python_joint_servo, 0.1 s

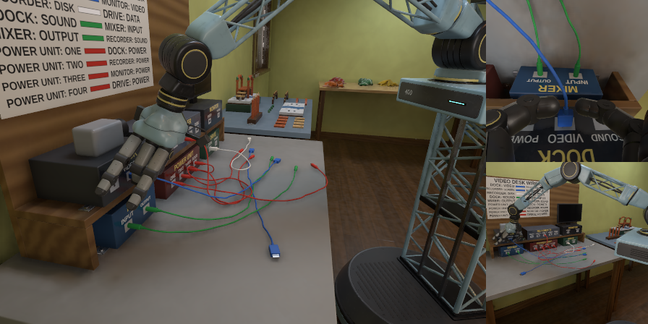R joints -14 63 5 64 -20 36 -42, 979 244 139, 35 -3 -94, 29 95 7, 18, tips 0 -21 158, 30 118 163, 0 20 160, -30 124 157. Torso joints 582. Camera 847 885 421, -12 -93 -35, -99 12 2
arm.servo_j([-0.253, 1.091, 0.090, 1.111, -0.357, 0.634, -0.725])
arm.gripper.move(0.018)
arm.move_thumb(0.000, -0.021, 0.158)
arm.move_index(0.030, 0.118, 0.163)
arm.move_middle(0.000, 0.020, 0.160)
arm.move_ring(-0.030, 0.124, 0.157)
torso.move(0.582)

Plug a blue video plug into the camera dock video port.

arm.servo_j([-0.252, 1.089, 0.090, 1.114, -0.357, 0.633, -0.725])
arm.gripper.move(0.017)
arm.move_index(0.030, 0.121, 0.159)
arm.move_middle(0.000, 0.019, 0.160)
arm.move_ring(-0.030, 0.125, 0.158)
